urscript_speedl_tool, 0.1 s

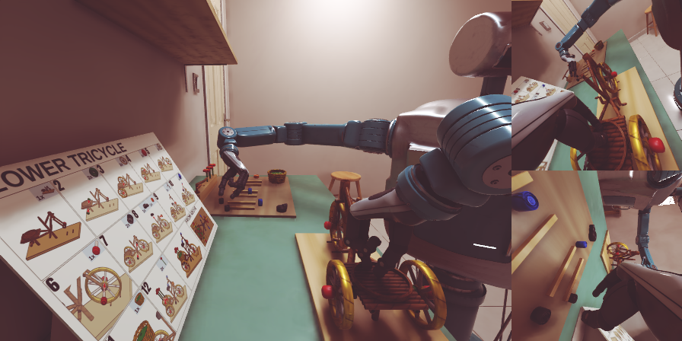R -90 256 703, -39 71 -59, 83 0 -56, 18, tips 16 24 125, 15 70 126, 6 44 75. L 172 228 310, 0 100 0, 49 0 -87, 0, tips 15 -37 124, 16 -56 125, 6 -44 74. Base. Camera 1121, 0 25 97, 100 1 0

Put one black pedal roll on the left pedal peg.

speedl(in_tool([0.003, -0.005, 0.003, 0.00, 0.00, 0.00]), a=5) # right
rq_move(209) # right
set_thumb([0.000, 0.000, 0.000]) # right
set_index([0.000, 0.000, 0.000]) # right
set_middle([0.000, 0.000, 0.000]) # right
speedl(in_tool([0.000, 0.000, 0.000, 0.00, 0.00, 0.00]), a=5) # left
rq_move(255) # left
set_thumb([0.000, 0.000, 0.000]) # left
set_index([0.000, 0.000, 0.000]) # left
set_middle([0.000, 0.000, 0.000]) # left
set_base([0.000, 0.000, 0.00])
